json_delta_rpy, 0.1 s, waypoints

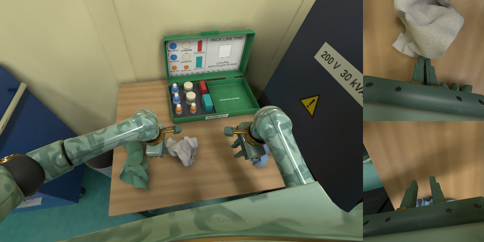R 313 -261 96, 9 13 -99, 99 -6 9, 26. L 388 1 50, 2 -20 -98, -97 22 -6, 3. Base. Head -11 56. Camera 111 -14 660, 55 -11 -83, -20 -98 0

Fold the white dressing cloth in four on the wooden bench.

{"right": {"position": {"x": 0.4, "y": 0.8, "z": -0.1}, "rotation": {"roll": -0.3, "pitch": 0.0, "yaw": -0.5}}, "left": {"position": {"x": 18.0, "y": 26.2, "z": 8.1}, "rotation": {"roll": -2.2, "pitch": -2.3, "yaw": -5.9}, "grip": 0.00}, "base": {"forward": -0.1, "left": 0.1, "turn_left": 0.0}, "head": {"pan": 1.0, "tilt": -0.1}}
